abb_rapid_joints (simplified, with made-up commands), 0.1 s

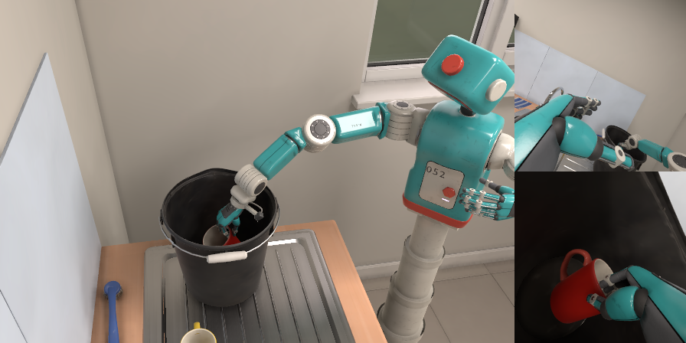R joints 94 47 -131 39 110 -42 28, 426 -391 1068, -13 10 -99, 81 -57 -16, 0, tips 11 28 81, 14 36 83, 3 34 83, -8 37 79, -18 45 71. L joints 51 48 -9 113 109 -52 61, 324 91 1392, -18 -98 -4, -96 19 -19, 63, tips 10 8 81, 14 -69 82, 3 -70 83, -8 -70 80, -19 -69 68. Torso joints 540. Camera 1089 144 1938, -65 -45 -62, -58 82 1
T_ROB_R: MoveAbsJ [94.0,46.7,-131.0,39.1,109.8,-42.5,28.0], v10, fine, tool0;
T_ROB_R: g_MoveTo 0.0;
T_ROB_R: Set_thumb [11.1,27.7,81.2];
T_ROB_R: Set_index [14.0,36.5,83.1];
T_ROB_R: Set_middle [3.4,33.9,82.7];
T_ROB_R: Set_ring [-8.4,37.4,78.6];
T_ROB_R: Set_little [-18.1,45.0,71.5];
T_ROB_L: MoveAbsJ [51.3,47.6,-9.2,113.1,108.7,-51.8,61.1], v10, fine, tool0;
T_ROB_L: g_MoveTo 63.4;
T_ROB_L: Set_thumb [9.9,7.6,81.3];
T_ROB_L: Set_index [13.9,-69.4,82.1];
T_ROB_L: Set_middle [2.6,-69.7,82.7];
T_ROB_L: Set_ring [-8.3,-70.2,80.2];
T_ROB_L: Set_little [-18.6,-68.6,67.6];
Set_torso [539.5];

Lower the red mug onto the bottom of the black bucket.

T_ROB_R: MoveAbsJ [88.1,44.9,-128.2,34.9,112.2,-42.9,25.3], v300, fine, tool0;
T_ROB_R: g_MoveTo 0.5;
T_ROB_R: Set_thumb [12.1,55.9,62.1];
T_ROB_R: Set_index [11.7,14.0,69.3];
T_ROB_R: Set_middle [3.3,23.3,76.4];
T_ROB_R: Set_ring [-8.0,34.3,77.2];
T_ROB_R: Set_little [-18.3,44.2,71.4];
